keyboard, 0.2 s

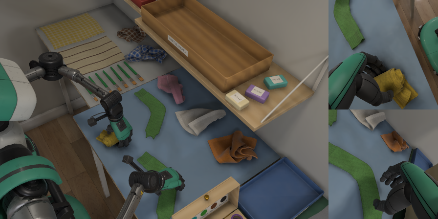R 15 1008 531, 0 100 0, 75 0 66, 42, tips 15 18 124, 21 75 125, 4 76 125, -13 76 122, -27 78 109. L -198 1062 785, -36 87 33, -65 -49 58, 49, tips 15 -16 124, 21 -80 125, 4 -80 125, -13 -77 121, -27 -79 109. Base. Camera 1092, 1 75 67, 100 -1 0

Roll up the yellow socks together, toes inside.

L> a2 w2 i1 j2 x5 thumb 0 -3 0 index 0 3 0 middle 0 2 0 ring 0 2 0 little 0 2 0
